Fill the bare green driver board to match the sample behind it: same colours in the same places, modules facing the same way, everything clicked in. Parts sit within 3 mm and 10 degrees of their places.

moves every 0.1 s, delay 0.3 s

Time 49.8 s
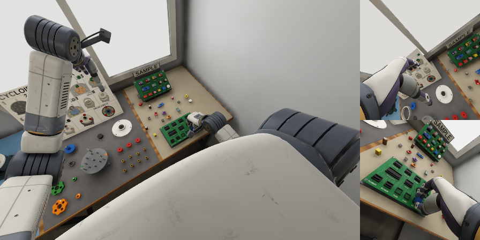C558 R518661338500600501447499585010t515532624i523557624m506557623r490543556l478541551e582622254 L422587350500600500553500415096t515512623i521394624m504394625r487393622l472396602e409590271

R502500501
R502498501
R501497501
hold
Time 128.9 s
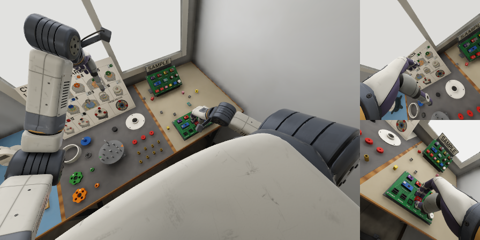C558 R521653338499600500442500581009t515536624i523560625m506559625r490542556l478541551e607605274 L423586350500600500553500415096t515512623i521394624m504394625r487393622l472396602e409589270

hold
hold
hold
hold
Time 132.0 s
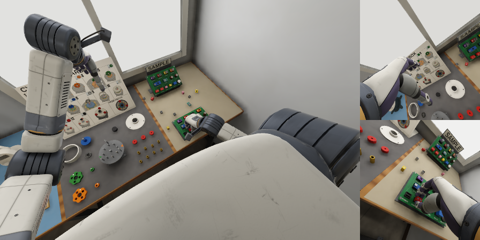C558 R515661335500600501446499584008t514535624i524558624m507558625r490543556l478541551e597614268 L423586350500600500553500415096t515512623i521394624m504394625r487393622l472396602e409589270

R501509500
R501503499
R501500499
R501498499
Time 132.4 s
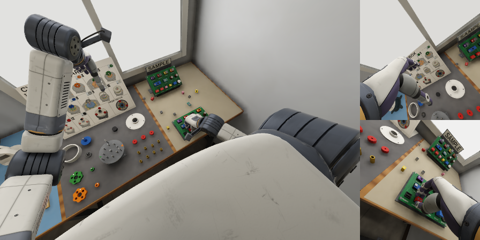C558 R515661335499600501446498584008t514535624i523558624m506558624r490543556l478541551e597615268 L423586350500600500553500415096t515512623i521394624m504394625r487393622l472396602e409589271

R501497499
hold
Ri498487495m500486493
hold
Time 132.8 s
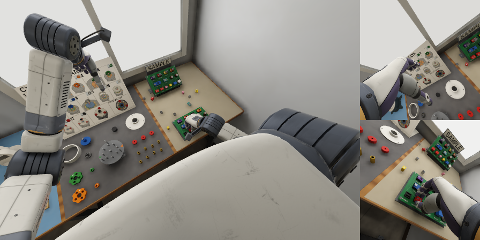C558 R515661334500600500446500584008t515536624i524559625m506559625r490543556l478541551e598614267 L423586350500600500553500415096t515512623i521394624m504394625r487393622l472396602e409589269

hold
R500499499t502523491i498490496m498488494
R500500499t501516494i498493497m498491496
Rt500506498i499498499m500497499
Rt500499500i500501500m501501500
Rt500497500i501503500m501503500
Rt500496500i501504500m501504500
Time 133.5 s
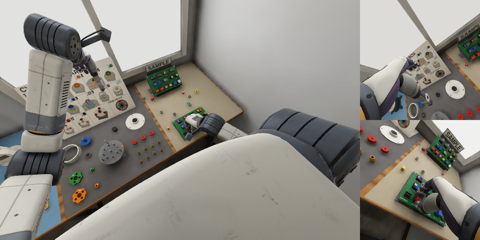C558 R515661334500600500446500584009t515536624i524560625m506559625r490543556l478541551e598614267 L423586350500600500553500415096t515512623i521394624m504394625r487393622l472396602e409589270

Ri500503500
Rt500497500i500501500m500502500
Ri499499500m499501500r500500503l501498503
R500499501r500498506l501498505
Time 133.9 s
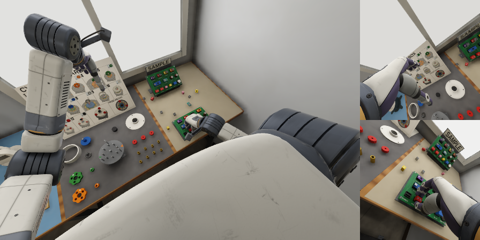C558 R515661334500600500446500584016t515532624i525564625m508563626r490543556l478541551e598614267 L423586350500600500553500415096t515512623i521394624m504394625r487393622l472396602e409589270

R500495500r500499504l500499504
R500489500r500498505l500500502
R500482503500497500500m499499499l500500502
R499478507500493500500t500496500i500504500m499503499r500498504
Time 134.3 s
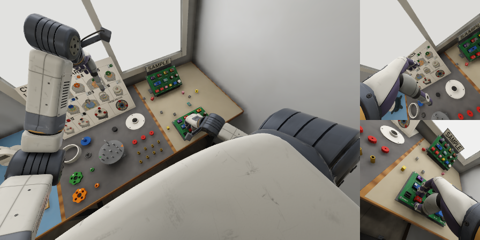C558 R515660334500600500446500584019t515530624i524563625m507565626r490542560l479539555e598614267 L423586350500600500553500415096t515512623i521394624m504394625r487393622l472396602e409589270

R499481517500484500500m499503500r500500502
R499485527500475500500r500500502l501500502
R500492537499466500500
R500497541499462500500
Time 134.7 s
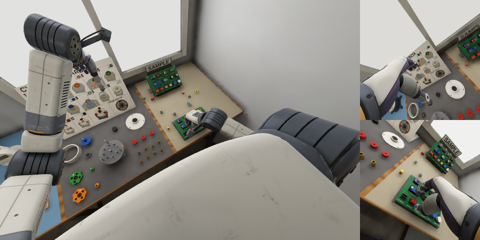C558 R515653336500600500440500580022t515528624i524565625m506566625r490540565l478539557e600612272 L423586350500600500553500415096t515512623i521394624m504394625r487393622l472396602e409589270

R501499546499459500500l500500501e503458567
R501499546500459501500e488477553
R501499547500459501500e474496542
R500500546500459501500e462509538
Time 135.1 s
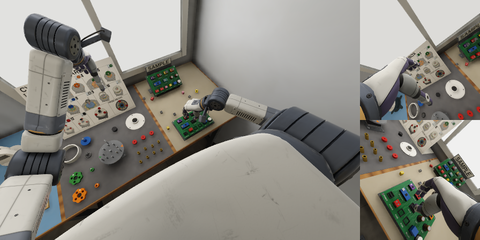C558 R515651349501600500410501544026t515526624i524567625m506567625r490540566l479539559e608597297 L423586350500600500553500415096t515512623i521394624m504394625r487393622l472396602e409589270

R499502544500459501500
R499506543500459501500
R499512537500465501500
R499518528500472500500
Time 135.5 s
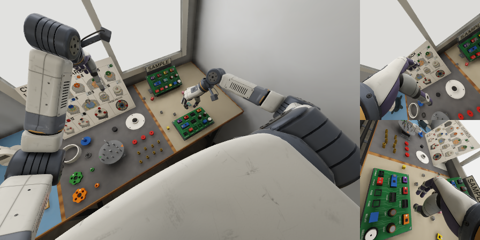C558 R515651368501600500401501490026t515526624i524567625m506567625r490540566l478539559e599593316 L423586350500600500553500415096t515512623i521394624m504394625r487393622l472396602e409589270

R500519516500483499500
R500514508500492499500
R501508502
hold
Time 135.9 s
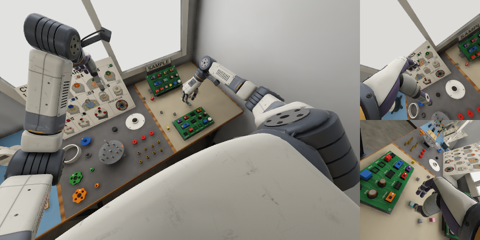C558 R515656381499600500415499447026t515526624i524567625m506567625r490540566l478539559e578596329 L423586350500600500553500415096t515512623i521394624m504394625r487393622l472396602e409589270

R501501500501500500500
hold
hold
R500509501500499500500
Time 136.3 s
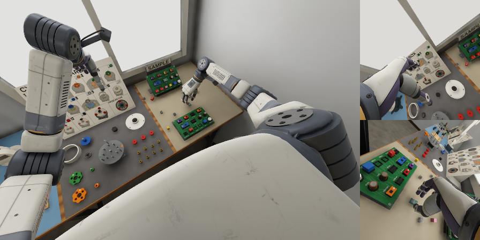C558 R515659382500600499417500444026t515526624i524567625m506567625r490540566l478539559e573597331 L423586350500600500553500415096t515512623i521394624m504394625r487393622l472396602e409589270

R501518501
R500520501500499500500
R500515501
R500508500
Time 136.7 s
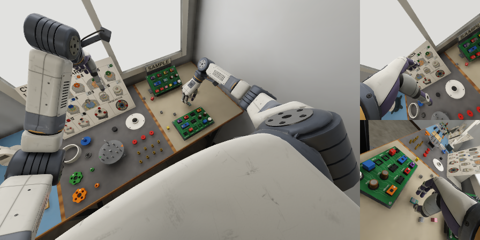C558 R515661383500600500418500443026t515526624i524567625m506567625r490540566l478539559e573597331 L423586350500600500553500415096t515512623i521394624m504394625r487393622l472396602e409589270

R500504500t500504500i500496500m500495500
hold
R500501500i500496500m500495500
Rt500503500i500496500m500495500
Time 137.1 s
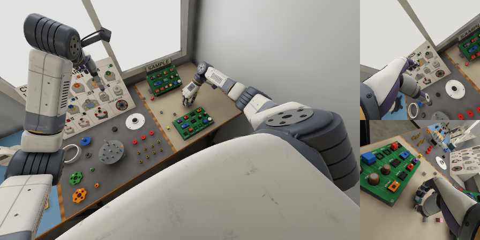C558 R515666383500600500418500443026t515526624i524567625m506567625r490540566l478539559e570599331 L423586350500600500553500415096t515512623i521394624m504394625r487393622l472396602e409589270

Rt500503500i500496500m500495500
Ri500496501m500495500
Rt500499500i500499500m500499499
Rt501504499m500498498r500500499
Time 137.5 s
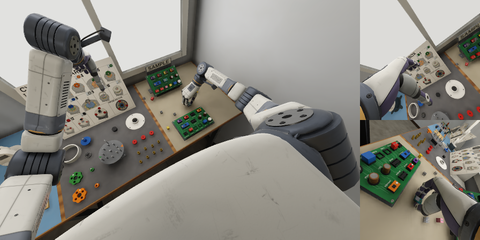C558 R515666383500600500418500443017t515530624i524562625m506561625r490540566l478539559e570599331 L423586350500600500553500415096t515512623i521394624m504394625r487393622l472396602e409589270

R500499500t501508498i499498498m500497498r500500497l501500497
R500492500
R500483500r500500497
R500472498500502500500r500500497l500500498
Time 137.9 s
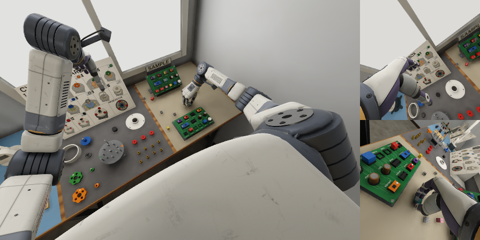C558 R515666383500600500418500443015t515530624i524561626m506559625r490540566l478539559e570599331 L423586350500600500553500415096t515512623i521394624m504394625r487393622l472396602e409589270

R501467495500506500500i500497500l500500498
R502469489500516500500r500500497l500501498
R503476483500525500500
R504487476500534500500r500501498l500501498
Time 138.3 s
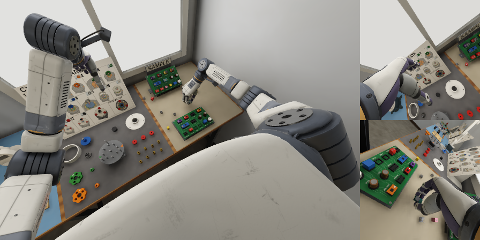C558 R515658382500600500417500445013t515532624i523561625m506559625r490540562l479539556e573598331 L423586350500600500553500415096t515512623i521394624m504394625r487393622l472396602e409589270

R504495471500540500500
R505500469500542500500e550485466
R504500469500543501500t500506499r500501499l500501499
R503500470500542501500e534488469
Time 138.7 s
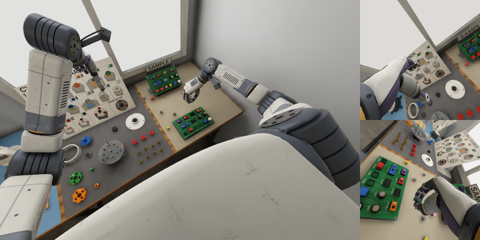C558 R517650375501600501402501478013t515532624i524560625m506559625r490540559l478540553e588596323 L423586350500600500553500415096t515512623i521394624m504394625r487393622l472396602e409589270

R502500470500541501500e522504464
R502502470500541501500t500506498r500501499e510522456
R503506471500541501500e498537448
R504513475500537500500
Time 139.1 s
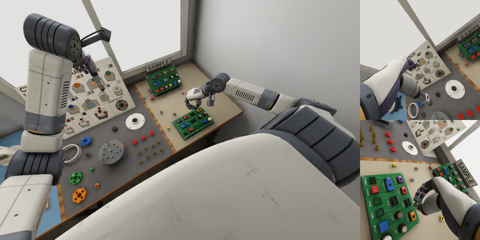C558 R518650363501600500406501535013t515531624i524560625m506559625r490541558l478541552e605590310 L423586350500600500553500415096t515512623i521394624m504394625r487393622l472396602e409589270

R504519481500529500500
R503520488500518499500
R501518494500509499500
R500511498
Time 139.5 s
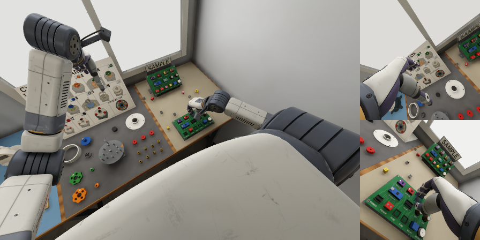C558 R519653352499600500437500577013t515532624i524560625m506559625r490542557l478542552e606602292 L423586350500600500553500415096t515512623i521394624m504394625r487393622l472396602e409589270

hold
hold
hold
R500502501
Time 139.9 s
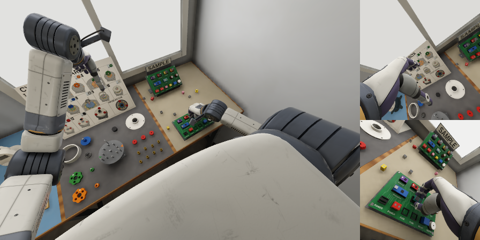C558 R520659350500600500446500584013t515532624i524560625m506559625r490542557l478542552e602609282 L423586350500600500553500415096t515512623i521394624m504394625r487393622l472396602e409589270

R500503501500498500500
R500504501
R500504501
R500503500
R500502500t500504499m500498500
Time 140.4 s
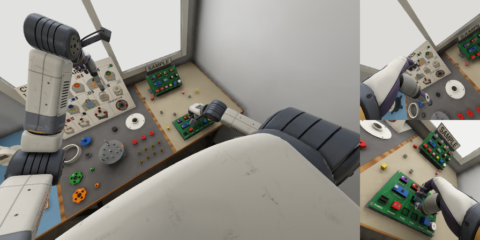C558 R520660350500600500445500584013t515532624i524560625m506559625r490542557l478542552e602609282 L423586350500600500553500415096t515512623i521394624m504394625r487393622l472396602e409589270

Rt500502500i500499500m500499500
Rt500499500i500501500m500501500
Rt500497500i500503500m500503500
Ri500503500
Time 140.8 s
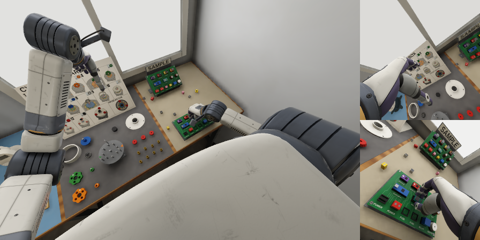C558 R520661350500600500445500583013t515531624i524560625m506559625r490542557l478542552e602609282 L423586350500600500553500415096t515512623i521394624m504394625r487393622l472396602e409589270

hold
Rt500501500i500502500m500503500r500500502l501498502
Rt500501500r500500504l500499503
R499499500r500499503l500500504
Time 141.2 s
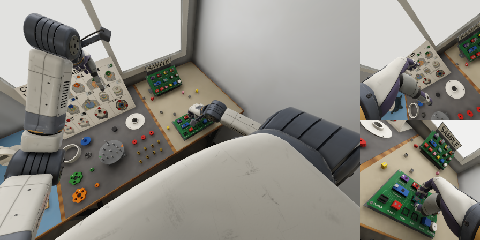C558 R520661350500600500445500583019t515529624i524563626m506562626r490542557l478542552e602609282 L423586350500600500553500415096t515512623i521394624m504394625r487393622l472396602e409589270

R500493500l500500503
R500488500t500499500r500500502l500500503
R500490500r500500502
hold
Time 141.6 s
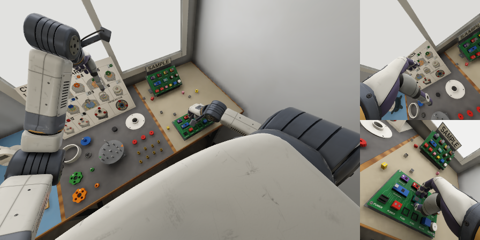C558 R520661350500600500445500583020t515529624i524565626m506565626r490542561l478541556e602609282 L423586350500600500553500415096t515512623i521394624m504394625r487393622l472396602e409589270

R500499500r500500502
Rl501499501
Rr500500502
Rt500504501i500494500m500494500r500499502l501499501
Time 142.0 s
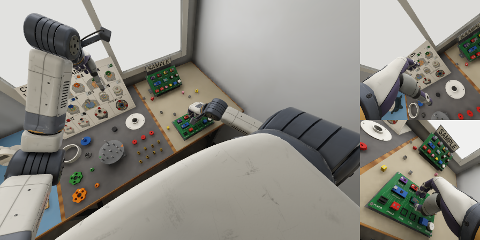C558 R520658350500600500445500583021t515528624i524565626m506565626r490541564l478540558e603608283 L423586350500600500553500415096t515512623i521394624m504394625r487393622l472396602e409589270

hold
Rt500505500i500494500m500494500
Rt500506500i500494500m500494500
Rt500506500i500494500m500494500
Rt500506500i500493500m500494500
Rt500506499m500495499
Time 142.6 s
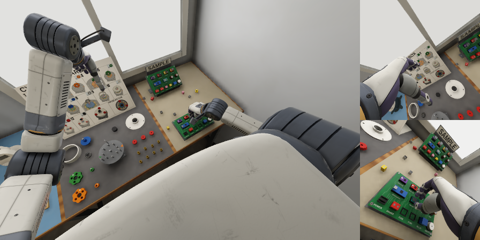C558 R520658350500600500445500583012t515532625i524559626m506559626r490540566l479539559e603608283 L423586350500600500553500415096t515512623i521394624m504394625r487393622l472396602e409589270

Rt500503499i499497499m500498499
R500501500t501507498i499495498m500496498r500500499l500500499
R500504499t501511496i499494497m500495497r500500497l500500497
R500510498t501510497i499495498m500495498l501500497
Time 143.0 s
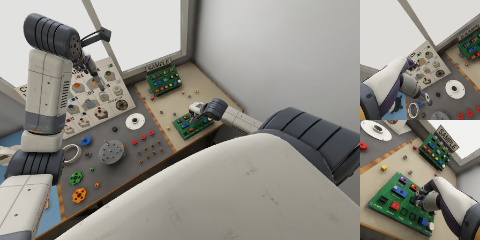C558 R520658350500600500445500583000t515539625i524552626m506552626r490540566l479539559e603608283 L423586350500600500553500415096t515512623i521394624m504394625r487393622l472396602e409589270

R500515499t500503499i499499500m500498500r500500497
R500519499t501505498i499498499m499498499r500500497l500500498
R501518499t501507498m499497499
Rt502509497r499501498l500501499
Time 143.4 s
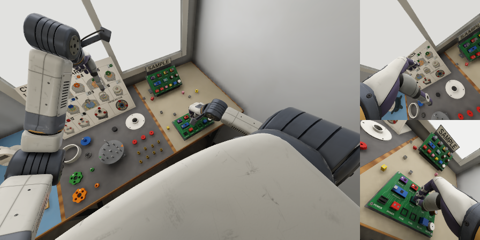C558 R520658350500600501445499583000t515542624i524549625m507550624r490540563l479539557e602609283 L423586350500600500553500415096t515512623i521394624m504394625r487393622l472396602e409589270

Rt502511497i500499500m500497499l500501499
Rt502512496i500498500m500497498r500501498l500501498
Rt502514496r500501498
R503512497
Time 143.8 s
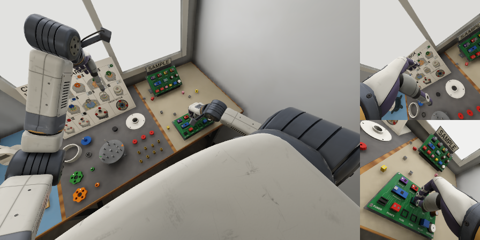C558 R519659351499600502445497583000t514539624i523547624m506549625r491540561l479539555e602609284 L423586350500600500553500415096t515512623i521394624m504394625r487393622l472396602e409589271

R503507497t502515495i499498499m499497498r500501498l500501498
R502501497m499496498
R502496498r500501498
R501492498
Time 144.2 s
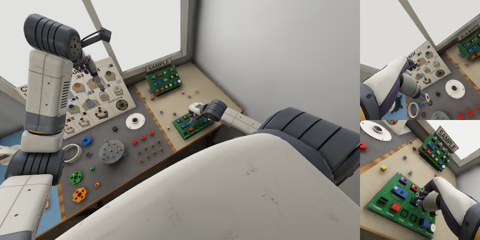C558 R519659351499600502445497583000t514539625i523546624m506548624r490542559l478540553e602609284 L423586350500600500553500415096t515512623i521394624m504394625r487393622l472396602e409589271

R500488500
R500486504500498500500
R501485511500495500500
R503487525499489500500t501505497i500501499m500501499r500499502l500499501
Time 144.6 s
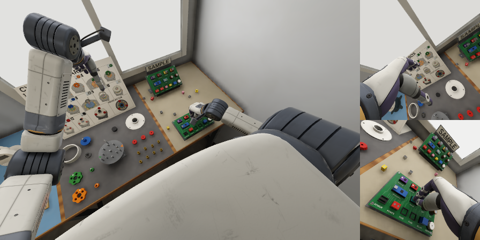C558 R520657349500600500445500583000t514542624i523549625m506549625r490543556l478541551e603608283 L423586350500600500553500415096t515512623i521394624m504394625r487393622l472396602e409589270

R506490540499483500500t501493500i501511501m501511501r500497504l501498503
R509494555500477500500t500485501i501513501m501517501r500498506l501498507
R510498563500474500500t500484501i502514501m500515501e496469553
R511500569500473500500i500510500r500500503e483482548
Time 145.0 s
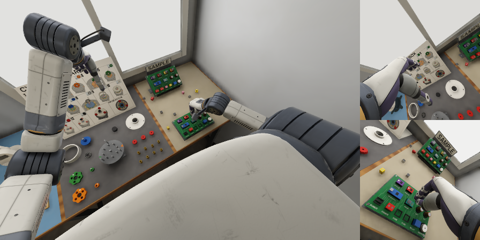C558 R520652354500600500439500579000t515542624i523550625m506550625r490542557l478541551e605604290 L423586350500600500553500415096t515512623i521394624m504394625r487393622l472396602e409589270

R511500569500473501500m500503500r500500502l500500502e470497543
R510501564500474501500r500500502e459506540
R508504559500475501500r500500502
R507510551501477500500r500500502
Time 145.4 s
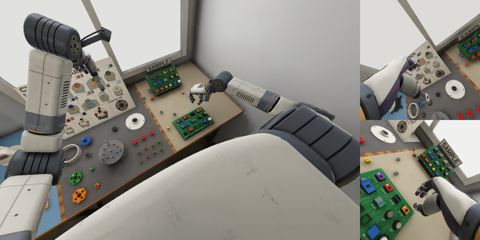C558 R524651377501600500416501554023t515527624i525565626m506567625r490540563l479539558e604592310 L423586350500600500553500415096t515512623i521394624m504394625r487393622l472396602e409589270

R506517544501481500500
R504519530501487500500
R503516516501493500500
R503511506501497499500
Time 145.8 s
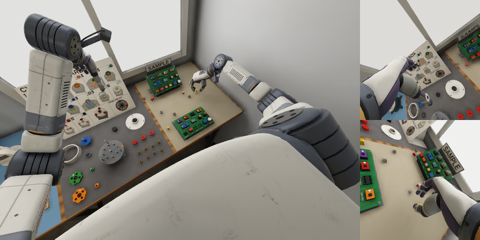C558 R528652402500600499403500523027t515526624i524568626m506567625r490540565l479539559e585595326 L423586350500600500553500415096t515512623i521394624m504394625r487393622l472396602e409589270

hold
hold
R500501500
hold
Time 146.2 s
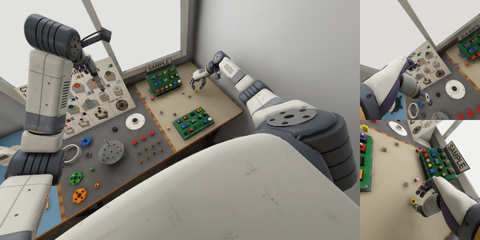C558 R529658410499600500401499510027t515526624i524568626m506567625r490540566l479539559e572594334 L423586350500600500553500415096t515512623i521394624m504394625r487393622l472396602e409589269

hold
R500502500
R500509500500498500500
R500517501500497500500
